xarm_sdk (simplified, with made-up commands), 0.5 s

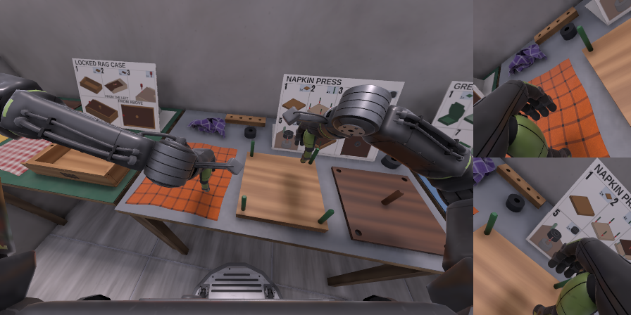R 435 -194 164, 0 0 -100, 100 -8 0, 57, tips 15 12 125, 21 83 125, 4 83 125, -12 82 122, -27 84 109. L 373 83 111, 2 -2 -100, -100 6 -2, 55, tips 15 -11 124, 21 -81 125, 4 -81 125, -12 -82 122, -28 -83 109. Base. Head 0 48. Camera 101 0 502, 67 0 -74, 0 -100 0
right.set_servo_cartesian([434.9, -194.1, 164.3, -179.8, 0.0, 85.3])
right.set_gripper_position(501)
right.move_thumb(15.1, 11.7, 124.5)
right.move_index(21.0, 83.4, 125.3)
right.move_middle(4.0, 83.0, 125.4)
right.move_ring(-12.4, 82.5, 121.8)
right.move_little(-27.1, 83.7, 109.0)
left.set_servo_cartesian([372.7, 82.7, 111.2, -179.0, -0.8, -93.3])
left.set_gripper_position(490)
left.move_thumb(14.9, -10.9, 124.5)
left.move_index(21.1, -81.0, 125.5)
left.move_middle(4.2, -81.3, 125.4)
left.move_ring(-12.3, -82.3, 121.8)
left.move_little(-27.6, -83.0, 109.2)
base.move(0.0, 0.0, 0.0)
head.move(0.1, 47.9)

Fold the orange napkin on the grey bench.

right.set_servo_cartesian([448.4, -65.1, 106.3, -179.6, -0.1, 81.3])
right.set_gripper_position(427)
right.move_thumb(15.1, 15.5, 124.5)
right.move_index(21.0, 79.7, 125.3)
right.move_middle(4.0, 80.3, 125.4)
right.move_ring(-12.5, 80.1, 121.7)
right.move_little(-27.1, 82.2, 109.2)
left.set_servo_cartesian([446.2, 206.2, 84.1, -179.6, -0.2, -97.6])
left.set_gripper_position(443)
left.move_thumb(15.0, -15.2, 124.4)
left.move_index(21.1, -79.1, 125.4)
left.move_middle(4.2, -79.4, 125.7)
left.move_ring(-12.3, -79.9, 121.8)
left.move_little(-27.5, -81.9, 109.1)
base.move(-0.1, 0.0, 0.0)
